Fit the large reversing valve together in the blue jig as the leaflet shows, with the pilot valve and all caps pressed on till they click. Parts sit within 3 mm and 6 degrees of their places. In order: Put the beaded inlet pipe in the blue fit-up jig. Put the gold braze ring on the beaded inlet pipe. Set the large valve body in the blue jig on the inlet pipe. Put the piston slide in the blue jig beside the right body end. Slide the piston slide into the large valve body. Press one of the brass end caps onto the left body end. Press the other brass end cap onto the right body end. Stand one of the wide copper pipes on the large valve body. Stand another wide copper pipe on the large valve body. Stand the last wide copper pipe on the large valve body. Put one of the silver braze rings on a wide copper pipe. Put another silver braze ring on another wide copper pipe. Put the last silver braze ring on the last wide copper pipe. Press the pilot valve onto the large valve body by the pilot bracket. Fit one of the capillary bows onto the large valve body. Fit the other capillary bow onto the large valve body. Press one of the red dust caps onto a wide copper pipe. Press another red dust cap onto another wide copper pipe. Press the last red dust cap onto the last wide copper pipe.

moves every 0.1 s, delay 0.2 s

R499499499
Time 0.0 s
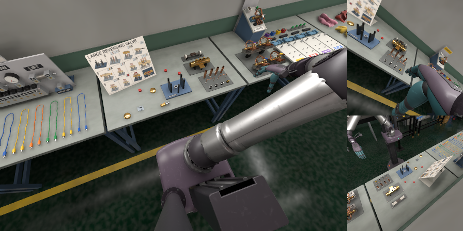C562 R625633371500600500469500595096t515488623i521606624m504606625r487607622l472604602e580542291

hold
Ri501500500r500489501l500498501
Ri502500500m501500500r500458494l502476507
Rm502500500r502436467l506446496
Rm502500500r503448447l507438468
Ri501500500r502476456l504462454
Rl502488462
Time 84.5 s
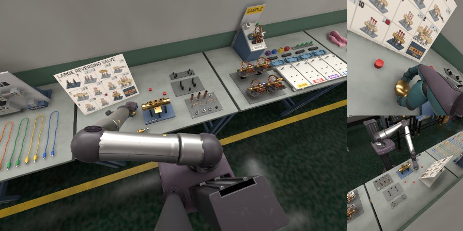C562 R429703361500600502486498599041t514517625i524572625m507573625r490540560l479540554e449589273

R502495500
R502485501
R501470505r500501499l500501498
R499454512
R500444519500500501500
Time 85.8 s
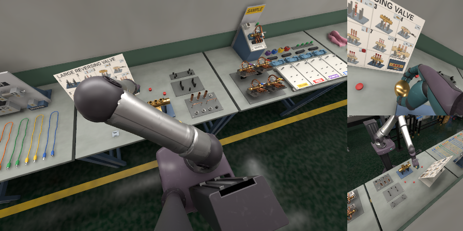C562 R437671374483598491491507599041t514517625i524572625m507573625r490542556l478542551e469555292

R527497505492504512500e575486558
R526498505492503512500e578494555
R527499505492503513500e579502550
R526498504493503513500e579507544
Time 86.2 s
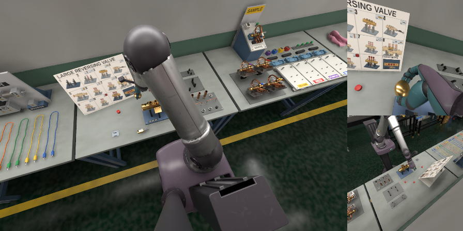C562 R447669376467593483495516599041t514517625i524572625m507573625r490542556l478542551e494545315

R529499504492504514500e582514539
R533500505490505515500e587520534
R538501506489506517500e592528529
R540501506488506519500e592532521
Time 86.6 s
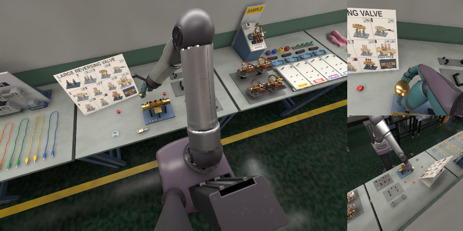C562 R454669378453585476495524597041t514517625i524572625m507573625r490542556l478542551e520546330

R541501506488506520500e587535513
R542501507488506520500
R542501506488506520500
R542502506488506520500
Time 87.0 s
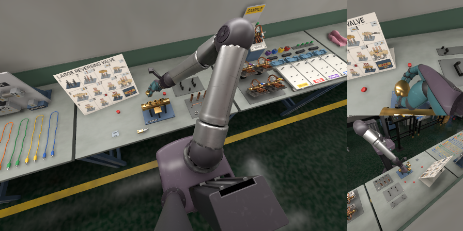C562 R466669379436570469496536593041t514517625i524572625m507573625r490542556l478542551e550556339

R541503505488506520500
R541504505488506520500
R540504504488506519500
R541504502488506519500
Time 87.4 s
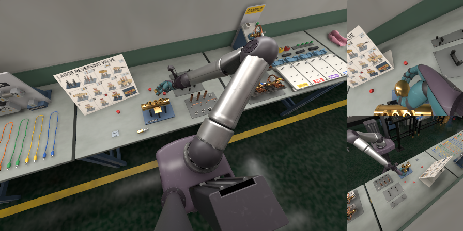C562 R480669382419548466492548587041t514517625i524572625m507573625r490542556l478542551e572568338

R541506498488505519500
R541509493488505520500
R538514484489505518500
R530520472491505514500
